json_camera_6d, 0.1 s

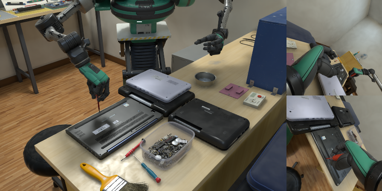R -171 4 967, -14 86 50, 97 23 -12, 9, tips 15 33 124, 23 58 125, 5 56 125, -10 43 56, -22 42 51. L 247 -215 1085, -89 27 -38, -46 -42 78, 42, tips 15 -18 124, 23 -75 126, 6 -75 125, -10 -40 66, -21 -39 60. Base. Camera 584, -2 -86 -51
{"right": {"position": [-0.171, 0.004, 0.967], "rotation": [0.215, -0.464, 0.859, 0.966, 0.228, -0.119], "gripper": 0.009, "thumb": [0.015, 0.033, 0.124], "index": [0.023, 0.058, 0.125], "middle": [0.005, 0.056, 0.125], "ring": [-0.010, 0.043, 0.056], "little": [-0.022, 0.042, 0.051]}, "left": {"position": [0.247, -0.215, 1.085], "rotation": [-0.055, -0.867, -0.495, -0.460, -0.418, 0.783], "gripper": 0.042, "thumb": [0.015, -0.018, 0.124], "index": [0.023, -0.075, 0.126], "middle": [0.006, -0.075, 0.125], "ring": [-0.010, -0.040, 0.066], "little": [-0.021, -0.039, 0.060]}, "base": [0.000, 0.000, 0.000]}

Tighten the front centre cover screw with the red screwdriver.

{"right": {"position": [-0.171, 0.007, 0.968], "rotation": [0.516, -0.410, 0.752, 0.845, 0.386, -0.370], "gripper": 0.001, "thumb": [0.016, 0.049, 0.119], "index": [0.022, 0.049, 0.122], "middle": [0.006, 0.053, 0.124], "ring": [-0.010, 0.044, 0.056], "little": [-0.021, 0.042, 0.050]}, "left": {"position": [0.247, -0.215, 1.084], "rotation": [-0.056, -0.867, -0.496, -0.460, -0.418, 0.783], "gripper": 0.042, "thumb": [0.015, -0.018, 0.125], "index": [0.023, -0.075, 0.126], "middle": [0.006, -0.075, 0.125], "ring": [-0.010, -0.041, 0.066], "little": [-0.021, -0.039, 0.060]}, "base": [0.000, 0.000, 0.000]}
